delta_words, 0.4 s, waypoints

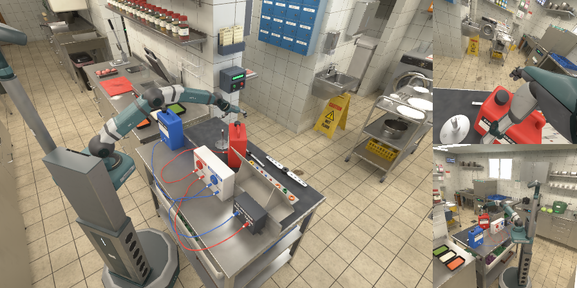R 109 826 1264, -2 95 33, 99 -2 13, 96, tips 15 -31 111, 21 124 111, 4 125 112. Base. Camera 1138, 0 64 77, 100 -1 0

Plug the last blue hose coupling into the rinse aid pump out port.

R right 33 down 51 away 10 tipaway 0t500500500i500501501m500500501
